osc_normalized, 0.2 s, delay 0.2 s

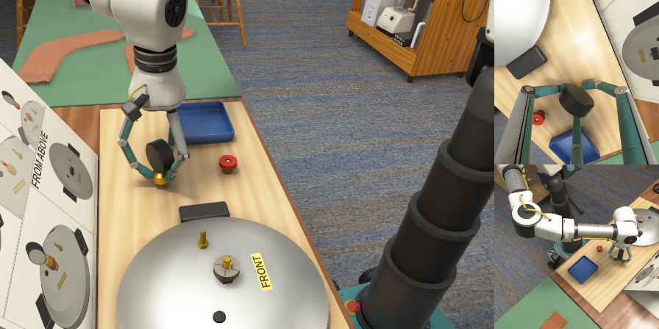R 565 -138 900, 0 -1 -100, 41 -91 1, 23, tips 0 -19 198, 17 9 199, -13 8 198. Camera 659 434 1380, -32 -72 -62, -94 34 8

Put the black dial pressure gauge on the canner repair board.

[0.004, -0.001, -0.008, 0.000, 0.000, 0.000, 0.91, 0.000, 0.000, 0.000, 0.000, 0.000, 0.000, 0.000, 0.000, 0.000]
